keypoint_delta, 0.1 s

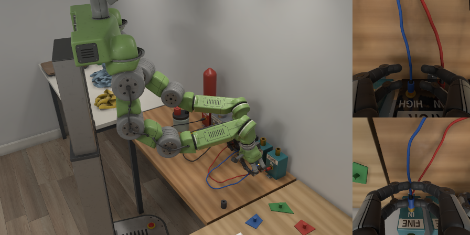R 292 985 1194, 22 97 10, -50 2 87, 0, tips 19 -7 132, 18 6 131, -18 11 129, -18 -12 129. L 254 1022 1382, 2 100 1, -48 0 88, 33, tips 18 25 131, 18 -25 131, -18 -25 131, -18 25 131. Base. Camera 1061, -2 51 86, 100 5 0

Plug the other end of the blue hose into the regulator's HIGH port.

R499500504498501498498501498t500524478i500468468m500469474r500532474 L499496500t500501500i500500500m500500500r500500500 B500500500
